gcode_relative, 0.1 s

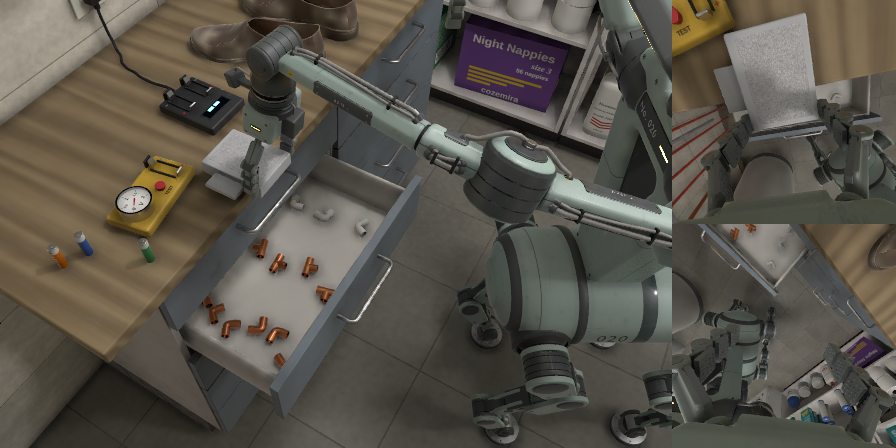R 425 -227 1058, 0 0 -100, 0 -100 0, 116. L 722 3 906, 13 -7 -99, -49 -87 -1, 91. Camera 601 659 1631, 1 -60 -80, -100 -1 -1

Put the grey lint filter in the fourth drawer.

T2 G91 G1 X-14.6 Y14.4 Z-1.3 A0.0 B0.0 C1.4 S81.5
